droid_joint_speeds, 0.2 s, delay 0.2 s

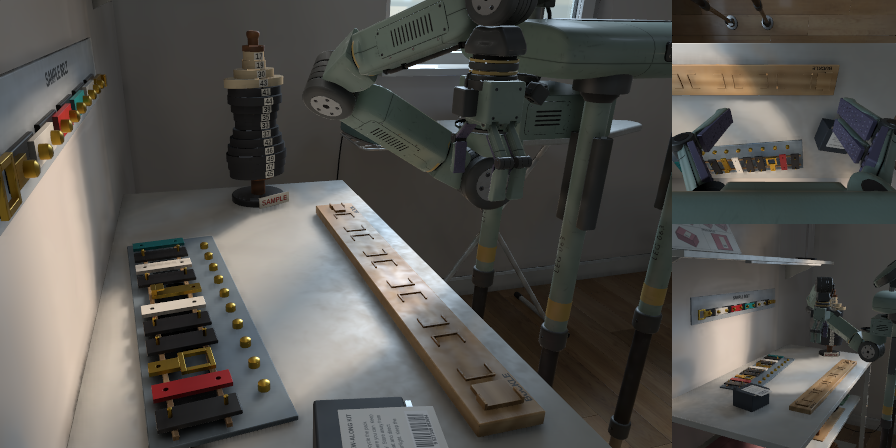R joints 8 117 -53 110 -50 110 -62, 407 287 285, 0 0 -100, 0 100 0, 120. Torso joints 564. Base. Camera 809 947 514, -26 -89 -37, -96 27 2

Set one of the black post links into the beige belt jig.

[0.06, 0.19, -0.06, 0.09, -0.48, 0.13, -0.16, 0.00, 0.000, 0.002, 0.001, 0.00]
